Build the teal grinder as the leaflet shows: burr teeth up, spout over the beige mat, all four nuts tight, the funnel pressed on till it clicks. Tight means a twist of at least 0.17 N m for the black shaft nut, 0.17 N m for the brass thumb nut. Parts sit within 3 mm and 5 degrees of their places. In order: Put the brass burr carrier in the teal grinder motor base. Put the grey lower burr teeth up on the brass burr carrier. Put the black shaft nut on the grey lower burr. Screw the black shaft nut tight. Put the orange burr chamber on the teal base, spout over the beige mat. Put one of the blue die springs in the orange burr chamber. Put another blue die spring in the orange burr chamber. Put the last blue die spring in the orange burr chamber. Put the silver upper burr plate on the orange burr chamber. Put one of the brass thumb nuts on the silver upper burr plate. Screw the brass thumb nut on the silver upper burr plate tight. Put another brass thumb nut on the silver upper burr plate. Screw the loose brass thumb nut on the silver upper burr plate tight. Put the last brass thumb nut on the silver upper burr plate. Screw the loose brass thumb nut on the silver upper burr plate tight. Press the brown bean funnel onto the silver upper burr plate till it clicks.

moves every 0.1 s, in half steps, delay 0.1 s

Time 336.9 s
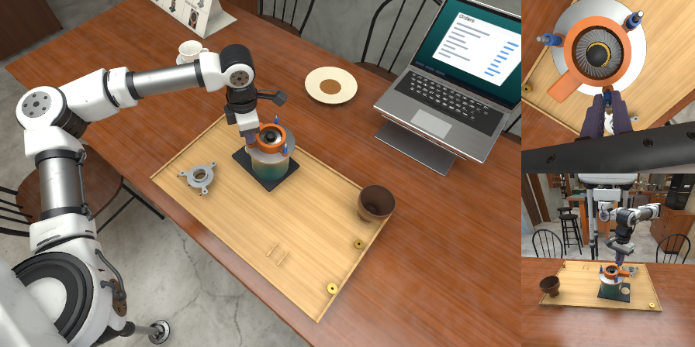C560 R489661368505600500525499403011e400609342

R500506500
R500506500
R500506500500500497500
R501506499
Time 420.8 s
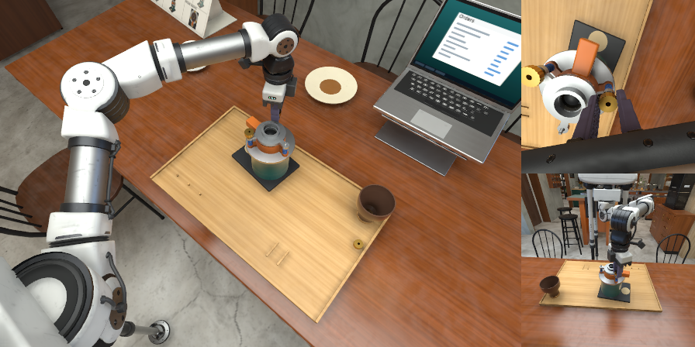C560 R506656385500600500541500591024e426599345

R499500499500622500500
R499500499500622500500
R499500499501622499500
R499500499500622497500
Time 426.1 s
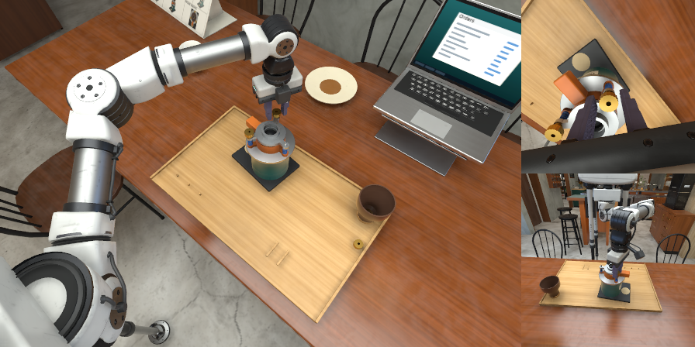C560 R506656385500600501582500557033e425601345

R500500500500378500500e503488497
R500500500499382501484
R500500500499400501500
R500500500500428500500
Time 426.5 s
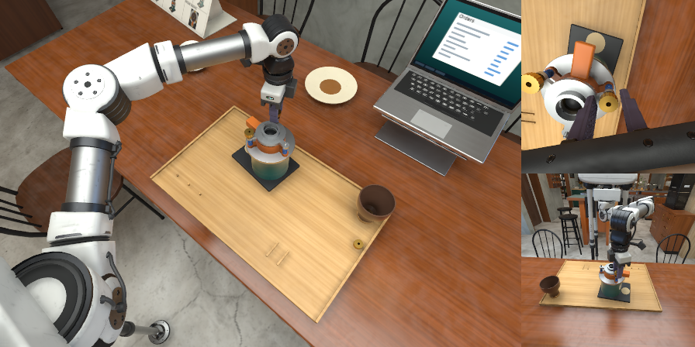C560 R506656385499600500514500599030e426598345

R500498500501484499500
R500500500500540500500
R500500500500584500500
R500500500500610500493
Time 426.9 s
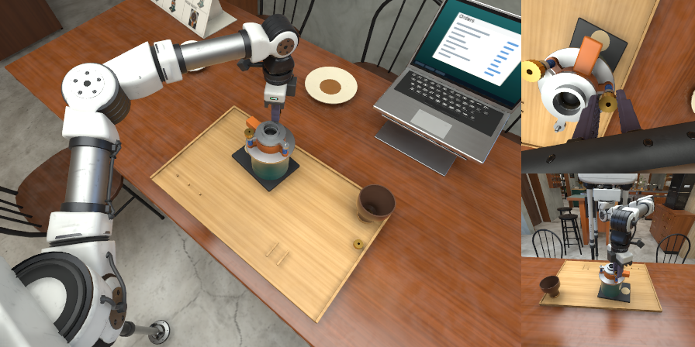C560 R506656385500600500531500595023e426599345

R501500499499620499500
R501500499499622499504
R499500499500622500500
R499500499501622499500
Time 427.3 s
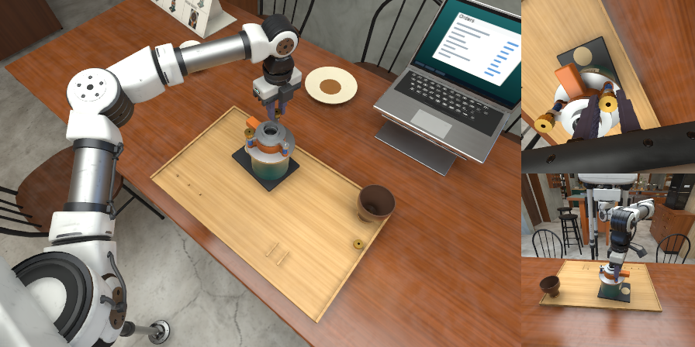C560 R506656385500600500593500538023e425603346

R499500499499622499500
R499500499499622499500
R499500499500622500500
R499500499500622500500
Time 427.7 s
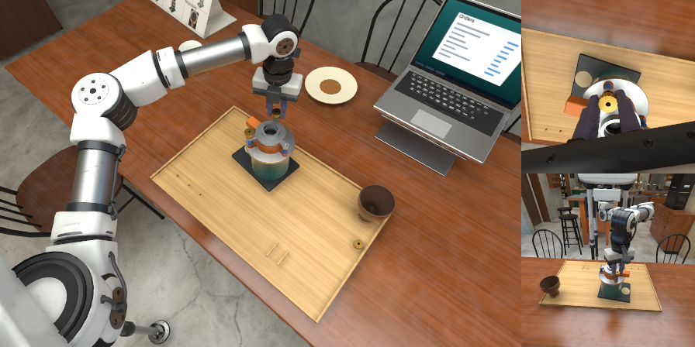C560 R506656385500600500588500453023e425606347

R499500499500624500500
R500500500499624499500
R499500499499622499500
R499500499500622497500
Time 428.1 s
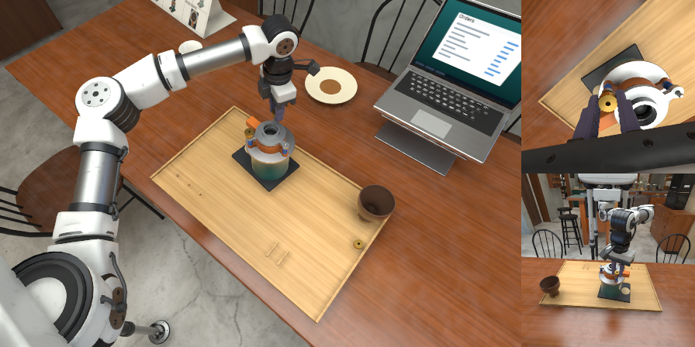C560 R506656385500600500519500402023e425609347

R499500499499622499500
R499500499500622500500
R499500499500622500500
R499500499500622500500
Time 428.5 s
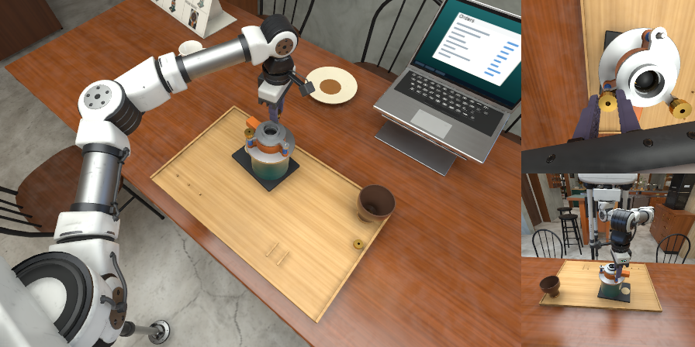C560 R506656385500600500437500422023e425611348

R499500499500622500500
R499500499500622500500
R499500499500622500500
R499500499500622500500
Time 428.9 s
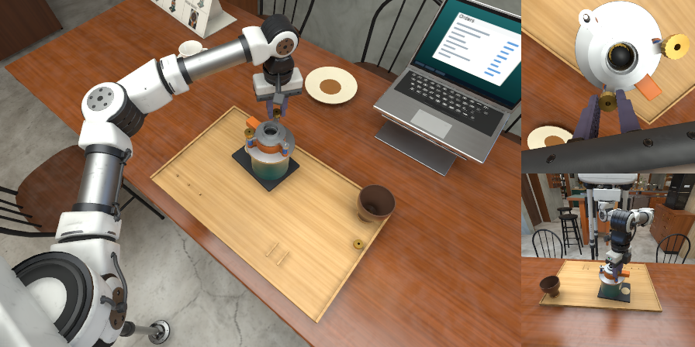C560 R506656385500600500400500499023e426613348

R499500499500624500500
R499500499500620500515
R499500499499600499509
R499500499499576499500
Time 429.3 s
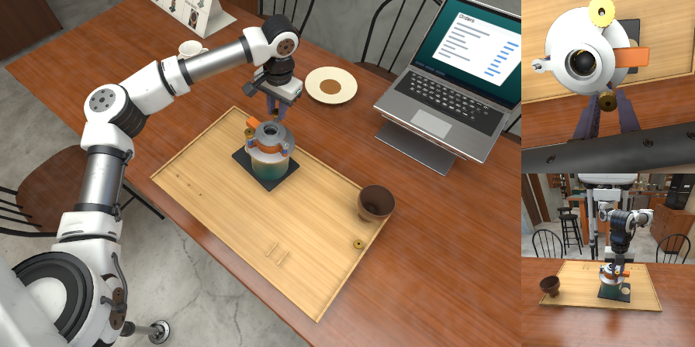C560 R507656385499600500431500572024e426614348

R497500500500542500500
R500500500500516500500
R500500500
hold
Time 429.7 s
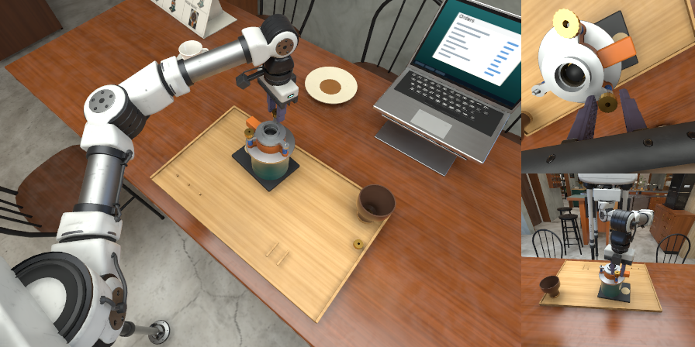C560 R506656385500600500446500584032e426614348

hold
hold
R500500500500472500500
R500500500500442500500
R500500500500412500500
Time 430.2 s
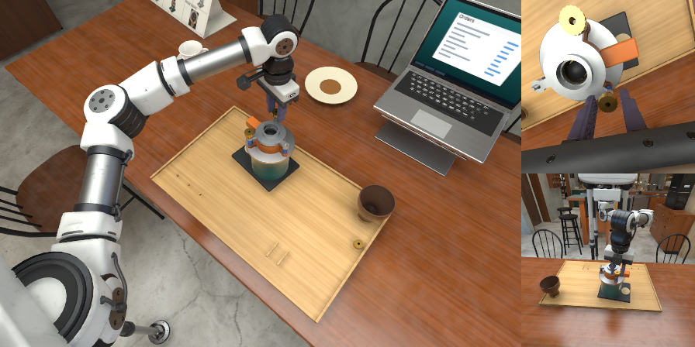C560 R506656385500600500431500572032e426614348

R500500500500392500500e500498500
R500500500500380500500
R500500500500378500500
R500500500499378501500
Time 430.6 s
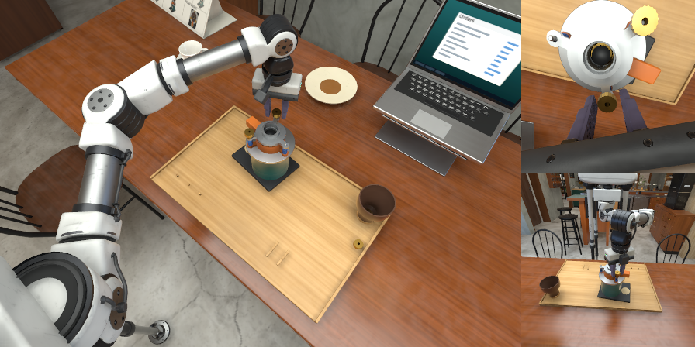C560 R506656385500600500400500499032e425613348

R500500500499378501500
R501500499500378500500
R500500500500378500500e500494500
R500500500500378500500
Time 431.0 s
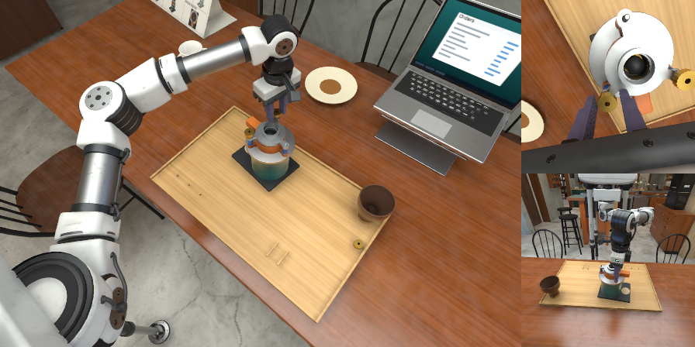C560 R506656385500600500437500422032e425611348

R500500500499378501500
R500500500500378500500
R500498500500378500500
R500500500500378500500
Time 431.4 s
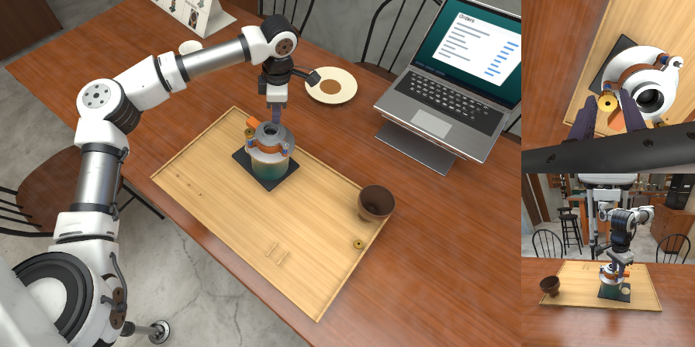C560 R506656385500600500520500402032e425609347

R500500500499376501500
R500500500499376501500e501492499
R500500500500378500500
R500500500500378500500
